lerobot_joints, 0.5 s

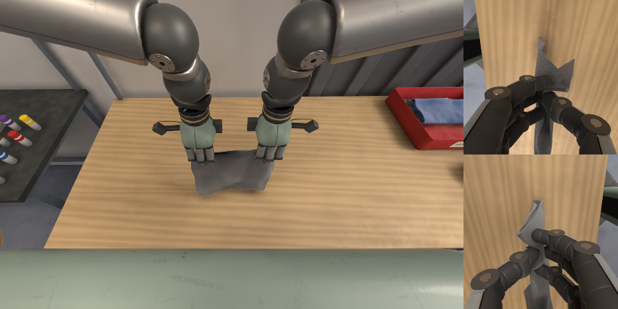R joints 121 27 -109 126 -70 19 8, 404 -91 1077, -1 0 -100, -100 -1 1, 3, tips 0 -11 145, 23 -1 145, 0 10 147, -23 -2 146. L joints 120 24 -108 126 -69 20 11, 399 74 1076, -2 0 -100, 100 0 -2, 2, tips 0 10 145, 23 3 144, 0 -9 148, -23 -2 145. Torso joints 795. Base. Head 0 57. Camera 126 0 1508, 54 0 -84, 0 -100 0
{"right_j1.pos": 120.6, "right_j2.pos": 26.8, "right_j3.pos": -109.2, "right_j4.pos": 126.4, "right_j5.pos": -69.8, "right_j6.pos": 19.3, "right_j7.pos": 7.8, "right_grip.pos": 2, "right_thumb_x.pos": 0.0, "right_thumb_y.pos": -10.7, "right_thumb_z.pos": 145.0, "right_index_x.pos": 23.0, "right_index_y.pos": -0.5, "right_index_z.pos": 144.7, "right_middle_x.pos": 0.0, "right_middle_y.pos": 9.7, "right_middle_z.pos": 147.0, "right_ring_x.pos": -23.0, "right_ring_y.pos": -2.2, "right_ring_z.pos": 146.0, "left_j1.pos": 120.0, "left_j2.pos": 23.9, "left_j3.pos": -108.2, "left_j4.pos": 125.6, "left_j5.pos": -69.4, "left_j6.pos": 19.6, "left_j7.pos": 10.9, "left_grip.pos": 2, "left_thumb_x.pos": 0.0, "left_thumb_y.pos": 10.4, "left_thumb_z.pos": 144.8, "left_index_x.pos": 23.0, "left_index_y.pos": 2.9, "left_index_z.pos": 144.5, "left_middle_x.pos": 0.0, "left_middle_y.pos": -9.5, "left_middle_z.pos": 147.6, "left_ring_x.pos": -23.0, "left_ring_y.pos": -1.8, "left_ring_z.pos": 145.2, "t1.pos": 795.1, "forward.pos": 0.0, "left.pos": 0.0, "turn_left.pos": 0.0, "pan.pos": 0.0, "tilt.pos": 57.3}

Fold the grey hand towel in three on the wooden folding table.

{"right_j1.pos": 118.2, "right_j2.pos": 26.9, "right_j3.pos": -108.8, "right_j4.pos": 132.6, "right_j5.pos": -68.3, "right_j6.pos": 16.7, "right_j7.pos": 13.7, "right_grip.pos": 0, "right_thumb_x.pos": 0.0, "right_thumb_y.pos": -0.5, "right_thumb_z.pos": 140.4, "right_index_x.pos": 23.0, "right_index_y.pos": -1.3, "right_index_z.pos": 144.3, "right_middle_x.pos": 0.0, "right_middle_y.pos": 3.0, "right_middle_z.pos": 144.7, "right_ring_x.pos": -23.0, "right_ring_y.pos": -5.9, "right_ring_z.pos": 144.2, "left_j1.pos": 117.5, "left_j2.pos": 23.6, "left_j3.pos": -107.7, "left_j4.pos": 131.6, "left_j5.pos": -68.0, "left_j6.pos": 17.2, "left_j7.pos": 17.2, "left_grip.pos": 0, "left_thumb_x.pos": 0.0, "left_thumb_y.pos": -0.2, "left_thumb_z.pos": 140.0, "left_index_x.pos": 23.0, "left_index_y.pos": 3.3, "left_index_z.pos": 144.5, "left_middle_x.pos": 0.0, "left_middle_y.pos": -0.6, "left_middle_z.pos": 144.4, "left_ring_x.pos": -23.0, "left_ring_y.pos": 0.6, "left_ring_z.pos": 144.1, "t1.pos": 795.1, "forward.pos": 0.1, "left.pos": 0.0, "turn_left.pos": 0.0, "pan.pos": 0.0, "tilt.pos": 57.3}
